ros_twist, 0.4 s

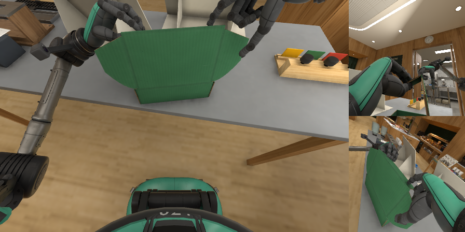R 485 -124 216, 2 35 -94, 67 69 28, 53, tips 15 0 124, 20 100 124, 6 35 72, -10 34 66, -20 35 59. L 510 89 216, -24 -96 -15, -48 25 -84, 0, tips 14 -39 124, 21 -51 126, 5 -53 125, -13 -52 122, -28 -50 109. Base. Head 0 47. Camera 188 0 396, 47 0 -89, 0 -100 0

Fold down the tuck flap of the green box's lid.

right_twist: {linear: {x: 0.038, y: 0.001, z: 0.026}, angular: {x: -0.01, y: 0.00, z: 0.15}}
right_gripper: {position: 0.050}
right_thumb: {thumb_x: 0.000, thumb_y: 0.000, thumb_z: 0.000}
right_index: {index_x: -0.001, index_y: 0.008, index_z: -0.001}
right_middle: {middle_x: 0.000, middle_y: 0.000, middle_z: 0.000}
right_ring: {ring_x: 0.000, ring_y: 0.000, ring_z: 0.000}
right_little: {little_x: 0.000, little_y: 0.000, little_z: 0.000}
left_twist: {linear: {x: 0.000, y: 0.000, z: 0.000}, angular: {x: 0.00, y: 0.00, z: 0.00}}
left_gripper: {position: 0.000}
left_thumb: {thumb_x: 0.000, thumb_y: 0.000, thumb_z: 0.000}
left_index: {index_x: 0.000, index_y: 0.000, index_z: 0.000}
left_middle: {middle_x: 0.000, middle_y: 0.000, middle_z: 0.000}
left_ring: {ring_x: 0.000, ring_y: 0.000, ring_z: 0.000}
left_little: {little_x: 0.000, little_y: 0.000, little_z: 0.000}
cmd_vel: {linear: {x: 0.000, y: 0.000}, angular: {z: 0.000}}
head: {pan: 0.00, tilt: 0.00}
